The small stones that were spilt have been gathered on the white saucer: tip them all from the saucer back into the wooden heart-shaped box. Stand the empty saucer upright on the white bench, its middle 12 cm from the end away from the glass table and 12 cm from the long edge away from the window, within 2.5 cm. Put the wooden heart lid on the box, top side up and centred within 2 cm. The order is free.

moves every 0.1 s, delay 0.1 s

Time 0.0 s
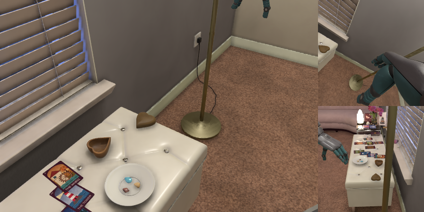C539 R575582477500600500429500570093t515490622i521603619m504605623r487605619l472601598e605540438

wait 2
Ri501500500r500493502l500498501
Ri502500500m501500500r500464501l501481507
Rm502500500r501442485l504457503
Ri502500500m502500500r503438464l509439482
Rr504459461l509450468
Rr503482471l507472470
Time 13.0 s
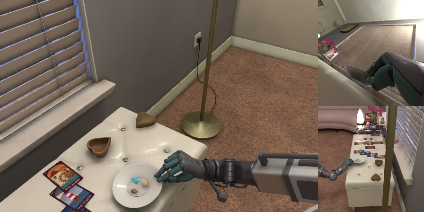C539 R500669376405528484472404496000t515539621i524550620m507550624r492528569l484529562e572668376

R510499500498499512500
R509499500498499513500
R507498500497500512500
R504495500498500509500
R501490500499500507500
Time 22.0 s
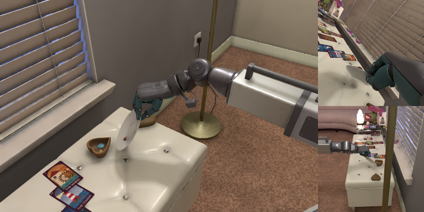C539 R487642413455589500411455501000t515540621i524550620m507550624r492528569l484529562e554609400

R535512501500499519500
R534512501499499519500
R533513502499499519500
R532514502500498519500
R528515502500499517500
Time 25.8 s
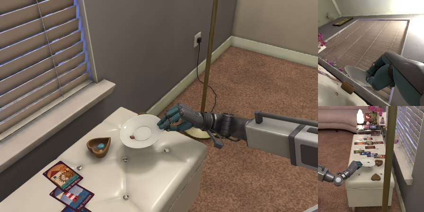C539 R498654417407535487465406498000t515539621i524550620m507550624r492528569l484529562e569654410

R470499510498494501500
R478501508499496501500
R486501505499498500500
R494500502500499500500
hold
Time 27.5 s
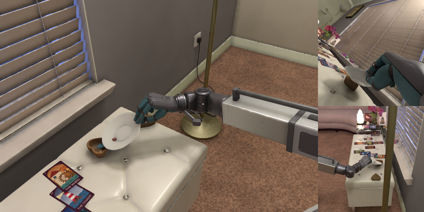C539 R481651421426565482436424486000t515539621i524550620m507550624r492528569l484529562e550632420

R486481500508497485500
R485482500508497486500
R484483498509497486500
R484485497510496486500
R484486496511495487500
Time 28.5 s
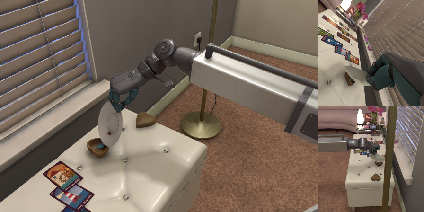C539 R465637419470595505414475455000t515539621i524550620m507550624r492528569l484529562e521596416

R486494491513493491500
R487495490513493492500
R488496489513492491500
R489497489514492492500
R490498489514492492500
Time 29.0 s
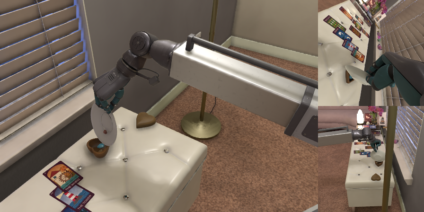C539 R459635414485596525420503440000t515539621i524549620m507550624r492528569l484529562e506587407

R491499487514493492500
R491500487514493493500
R492500488514492493500
R493501488514492493500
R495502487514492494500
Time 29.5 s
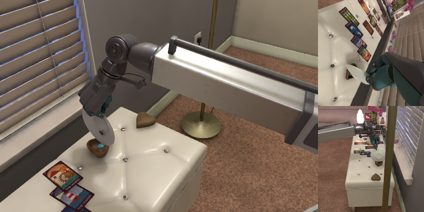C539 R454635409493588548431530434000t515539621i524549620m507550624r492528569l484529562e495585393

R496503487515492494500
R497504487515492494500
R497505487515492495500
R498506487514493496500
R499506488513493496500
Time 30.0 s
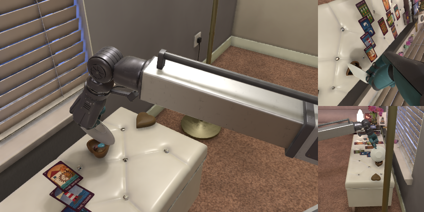C539 R452637402493572569446555437000t515539621i524549620m507550624r492528569l484529562e491587377

R500504492510494497500
R500502495507496499500
R500501498
R500500499501500500500
hold
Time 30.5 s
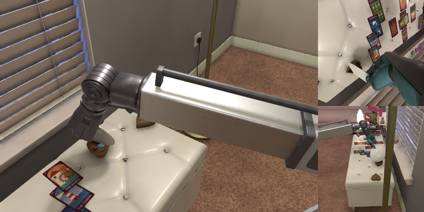C539 R451639399490563577452565441000t515539621i524549619m507550624r492528569l484529562e490590370

hold
hold
hold
R501499501
hold
hold
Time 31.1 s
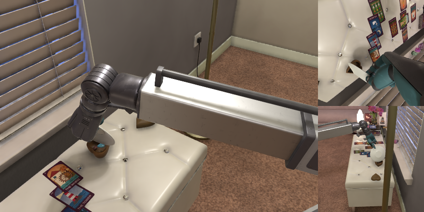C539 R452639399490563577452565441000t515539621i524549619m507550624r492528569l484529562e490590370

R500499501
hold
R501499501
R504496502498501502500
R508492503495502504500
R514488505490503507500
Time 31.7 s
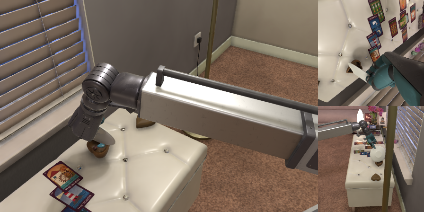C539 R453638400490564576450563440000t515539621i524549619m507550624r492528569l484529562e493588372

R519487508487504510500
R522488509486505512500
R523490510485506512500
R523494509485506512500
R523498509485505512500
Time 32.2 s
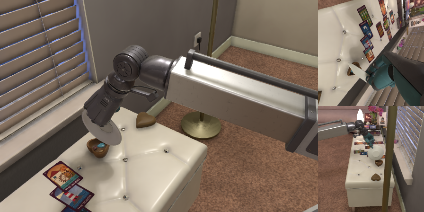C539 R463632403482578560435536433000t515539621i524549619m507550624r492528569l484529562e512585384

R524501510485505511500
R524503510485505511500
R524506509485505512500
R524508509485506512500
R524510510485506512500
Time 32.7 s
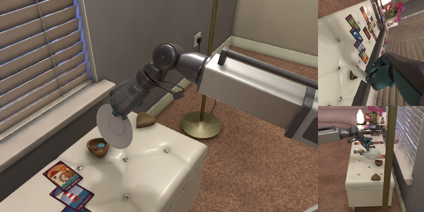C539 R475634406468586539424501435000t515539621i524549619m507550624r492528569l484529562e533593395

R524510510486505512500
R525511509485505511500
R525512508485505511500
R524514508485505512500
R524515508485506512500
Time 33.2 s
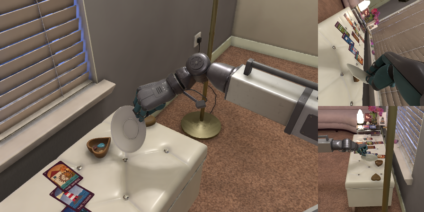C539 R487640410452585520422468447000t515539621i524549620m507550624r492528569l484529562e553607403

R524516508485506512500
R524516508485505512500
R524517507485505511500
R524518506485505511500
R524520506486505512500
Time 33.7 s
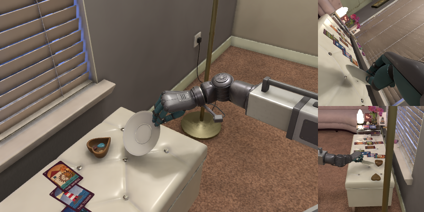C539 R500649413435576503427439468000t515539621i524549620m507550624r492528569l484529562e570626406

R523522505486505512500
R521523504486505511500
R519524504487505511500
R515525503491503509500
R510524502495501506500
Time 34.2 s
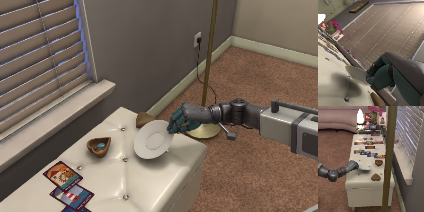C539 R511661415420559493441420491000t515539621i524549620m507550624r492528569l484529562e582647406

R507521501
R507518501499500501500
R506515501
R504512501
R503510501
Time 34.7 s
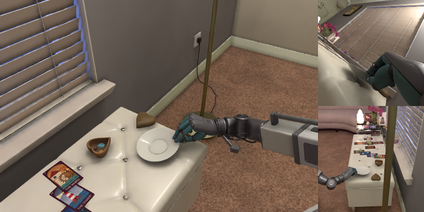C539 R515670415417555492445417494000t515539621i524549619m507550624r492528569l484529562e585656406

R502506501
hold
R500501500
hold
hold
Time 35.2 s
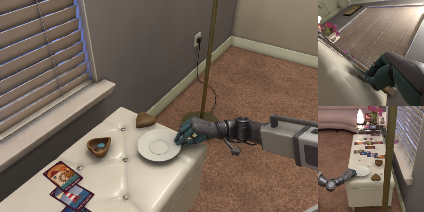C539 R515673415417556492445417494000t515539622i524549619m507550623r492528569l484529562e585657406

hold
hold
R499500500
hold
R499501500
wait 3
R501500501t503520491i498493497m498489494r500500498l500500501
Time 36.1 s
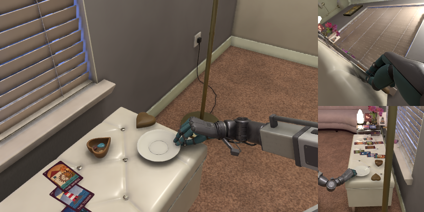C539 R515673415417556492445417494000t515539622i524549619m507550623r492528569l484529562e585658406

Rt500501500i500501500m500499500r500500501l500500501
R501499500t500499500m500501500r499500500l501500500
R501499500r499500500l501500500
R502499501t500500499i500501500m499501499r500500499
Rm500501500
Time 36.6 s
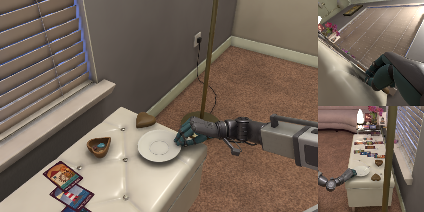C539 R516673415417556492444417494001t515535622i524550620m507551624r492528570l483528562e585657406

Rt500497499i500504502m500506500r501500500
R502499500t500494499i500510503m499510499r500501503l500502504
R504498501t500490499i500512503m499512499l500501504
R507497501t500487500i500513502m499512500r499500503l499503506
R510494501499501499500i500513501m500511500r499501503
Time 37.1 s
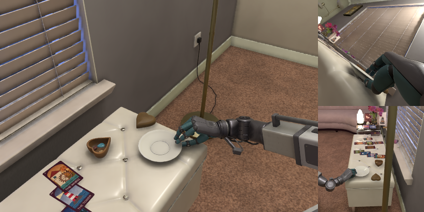C539 R518672415417556491444417494022t515527621i524563623m506564623r492529573l483530565e587656406

R512490502499502499500t500489501i499512500m500511500r499501503l500501503
R512481502498505497500t500489501i499512500m500511500l500501502
R510474502496508495500t500489501i500511500m500511500r500501502l500501502
R502476504495511493500t500489500i500511500m500511500r500501502l500501502
R494484508494513491500t500490500i500511500m500511500l500501502
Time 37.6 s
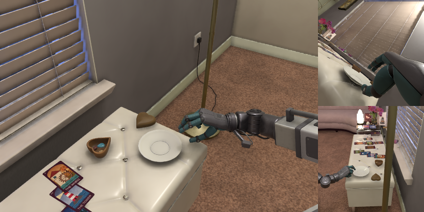C539 R523662417421562497438421505056t515510622i524581623m506581623r492531577l482532569e592645401

R487491511493514491500t500489500i500511499m500511500
R483497513493515491500t500489500i500511498m500512500
R480500514493515490500t500488500i500511498m500512500
R480500514494516489500t500489499i500511497m500512499
R480500514494516489500i500509497m500510499
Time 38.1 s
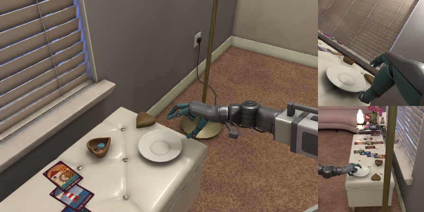C539 R514660424435575508430436532090t515494622i524598621m506599623r492531578l482532570e583634396

R481500514493516490500m500506500
R480500515493516490500t500499500
R480500514494515490500
R480500514494515490500
R480500514494515491500
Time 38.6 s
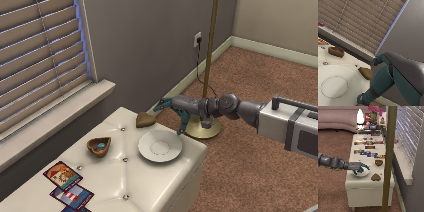C539 R505661431453587513433455559093t515490622i524603619m506605623r492531578l482532570e567626395

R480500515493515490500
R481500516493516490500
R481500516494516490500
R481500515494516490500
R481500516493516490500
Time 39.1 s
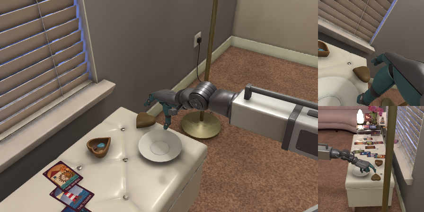C539 R495661439473596512447475581093t515490622i524604619m506605623r492531578l482532570e546619398

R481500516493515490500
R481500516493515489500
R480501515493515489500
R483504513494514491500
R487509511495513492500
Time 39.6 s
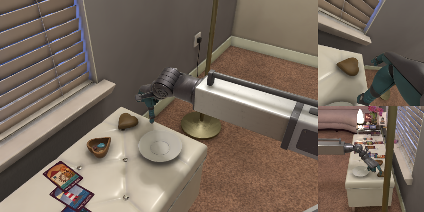C539 R486662447493600504468494595093t515490622i524604619m506605623r492531578l482532570e522613406

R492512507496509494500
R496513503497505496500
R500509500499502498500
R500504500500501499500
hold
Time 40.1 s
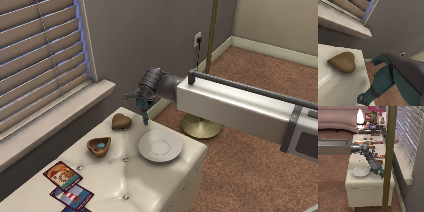C539 R484667448500600500478500598093t515490622i524604619m506605623r492531578l482532570e514615408

hold
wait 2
R495499500500497500500
R488499500500495500500
R477499499500491500500
R469500498500488501500
